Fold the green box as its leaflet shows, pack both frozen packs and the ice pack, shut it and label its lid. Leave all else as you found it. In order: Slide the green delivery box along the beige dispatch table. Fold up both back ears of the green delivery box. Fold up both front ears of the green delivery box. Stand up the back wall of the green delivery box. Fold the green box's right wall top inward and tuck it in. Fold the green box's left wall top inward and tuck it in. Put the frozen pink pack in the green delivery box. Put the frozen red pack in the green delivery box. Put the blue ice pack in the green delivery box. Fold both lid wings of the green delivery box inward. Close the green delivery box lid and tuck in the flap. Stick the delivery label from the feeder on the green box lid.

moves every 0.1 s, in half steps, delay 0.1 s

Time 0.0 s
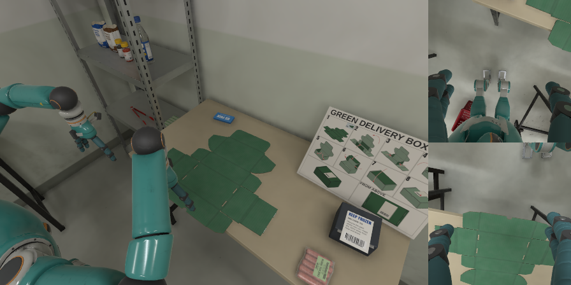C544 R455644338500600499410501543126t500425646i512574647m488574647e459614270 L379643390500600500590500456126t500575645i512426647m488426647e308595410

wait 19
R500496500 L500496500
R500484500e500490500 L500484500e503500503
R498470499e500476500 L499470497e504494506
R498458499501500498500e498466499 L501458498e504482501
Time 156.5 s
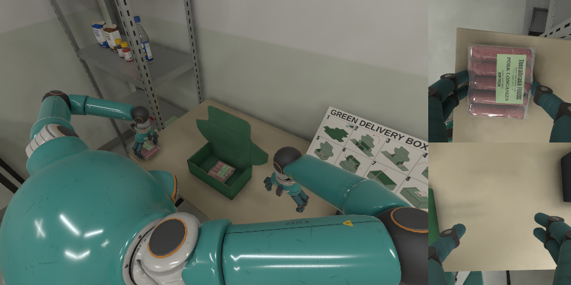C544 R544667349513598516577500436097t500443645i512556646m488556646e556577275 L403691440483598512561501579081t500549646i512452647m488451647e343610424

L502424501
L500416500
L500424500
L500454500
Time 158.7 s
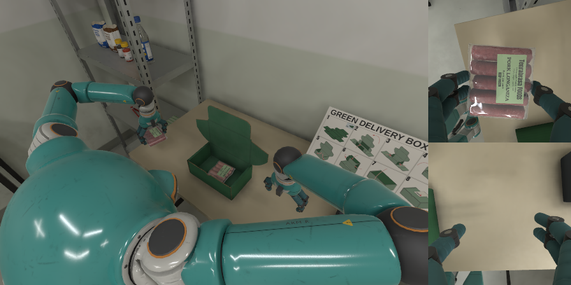C544 R544667350513598516577500436097t500443645i512556646m488556646e556576275 L423664431489598518586500552081t500550646i512452647m488451647e355605431

L607506446500558500500
L607504446500558500500
L607506447498558499500
L607506447499558497500
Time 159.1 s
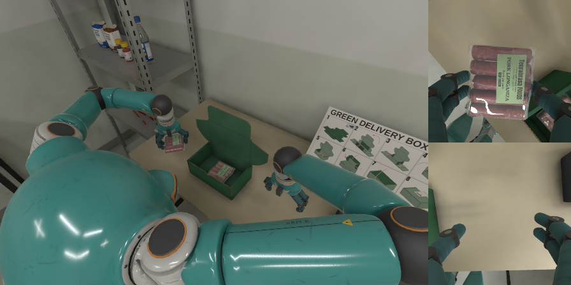C544 R544667349513598516577500436097t500443645i512556646m488556646e556577275 L446665419497598521599501510081t500550646i512452647m488451647e379614435

L607506446499558497500
L607504446501558498500
L607504447501558498500
L607506447500558500500
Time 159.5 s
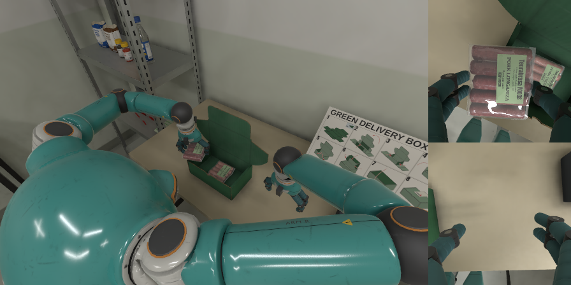C544 R544667349513598516577500436097t500443645i512556646m488556646e556576275 L470666407507598519594500467081t500550646i512452647m488451647e401617433

L599506451500554500500
L561502470499534497500
L520498490
hold
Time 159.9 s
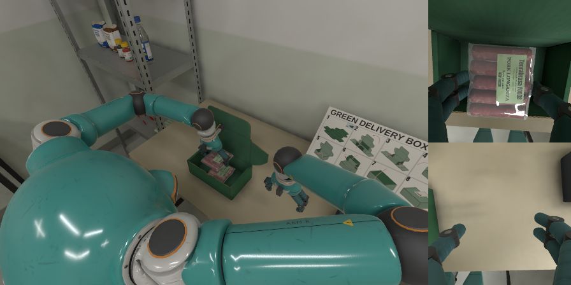C544 R544667349513598516577500436097t500443645i512556646m488556646e556576275 L489668398513598516576500435081t500550646i512452647m488451647e418617427

hold
R500500500
hold
L498516499
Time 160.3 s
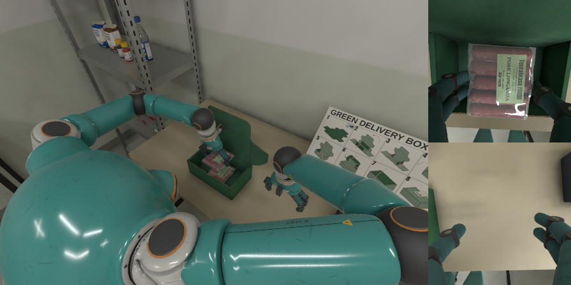C544 R544667349513598516577500436097t500443645i512556646m488556646e556577275 L490667398514598515576499435081t500550646i512452647m488451647e418617428

L498544499
L498564499
L498570499
L498564499
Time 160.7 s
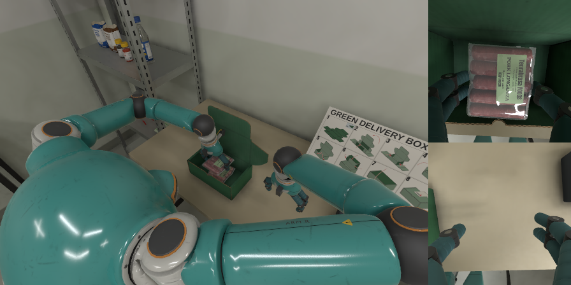C544 R544667350513598516577500436097t500443645i512556646m488556646e556577276 L489676397514598515576499435081t500550646i512452647m488451647e417621427

L500550500
L500530500
hold
hold
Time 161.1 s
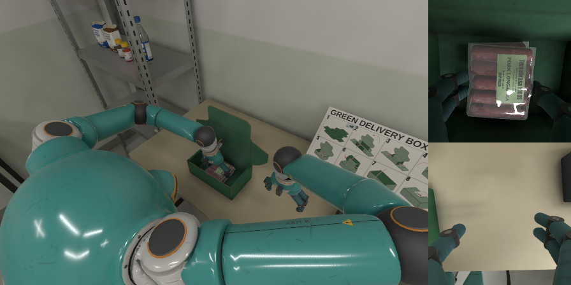C544 R544667350513598516577500436097t500443645i512556646m488556646e556576275 L489686398514598515576499435081t500550646i512452646m488451647e416626425

hold
hold
R503500499t500510500i500491500m500491500 Lt500488500i500513500m500505500
R505500497t500514498i500488500m500488500 Lt500499500i500500501m500500501
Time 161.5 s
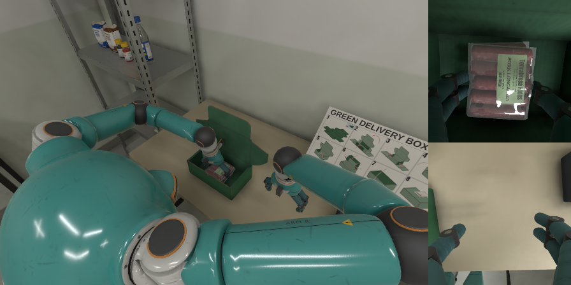C544 R544667349513598516577500436096t500443645i512556646m488556646e556577276 L489686397514598516576500435081t500550646i512452646m488451647e416626425

R506500496i500488497m500488497 Lt500501500i500499500m500498500
R506498496i500488491m500488491 L498494499t500502500i500498500m500497500
R506498496t500503498i500486485m500486485 L497458497500500500500t500504500i500497500m500496500
R506498496t500504496m500490488 L492418497t500508500i500492500m500493500
